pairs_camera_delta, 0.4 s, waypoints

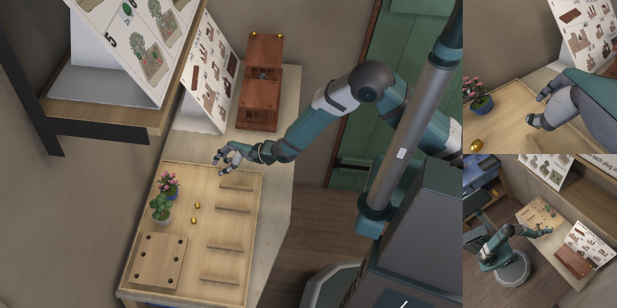R -40 41 1370, -69 66 30, -41 -70 59, 18, tips 15 24 124, 15 69 125, 6 44 74. Base. Camera 2010, 0 -63 -77

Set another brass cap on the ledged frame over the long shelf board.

position x=+1 y=-1 z=+1 rotation rx=-0.2 ry=-0.1 rz=+0.0 grip=+1 thumb thumb_x=+0 thumb_y=+0 thumb_z=+0 index index_x=-1 index_y=+0 index_z=+0 middle middle_x=+0 middle_y=+1 middle_z=+0 | base forward=-25 left=+0 turn_left=+0.0
